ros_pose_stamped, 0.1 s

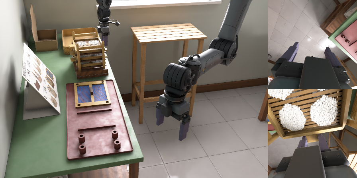R 97 -647 184, 1 0 -100, -42 -91 0, 39. L 545 338 309, 0 0 -100, 0 -100 0, 94. Base. Camera 1156 809 947, -57 -62 -53, -74 67 2
right_pose: {position: {x: 0.0968, y: -0.6470, z: 0.1837}, orientation: {x: 0.977, y: -0.215, z: 0.004, w: 0.000}}
right_gripper: {position: 0.0394}
left_pose: {position: {x: 0.5451, y: 0.3383, z: 0.3087}, orientation: {x: -1.000, y: 0.000, z: 0.000, w: 0.000}}
left_gripper: {position: 0.0940}
base: {forward: 0.0000, left: 0.0000, turn_left: 0.000}

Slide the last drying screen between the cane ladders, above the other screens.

right_pose: {position: {x: 0.0971, y: -0.6466, z: 0.1831}, orientation: {x: 0.977, y: -0.215, z: 0.005, w: 0.001}}
right_gripper: {position: 0.0000}
base: {forward: -0.0001, left: -0.0001, turn_left: 0.000}
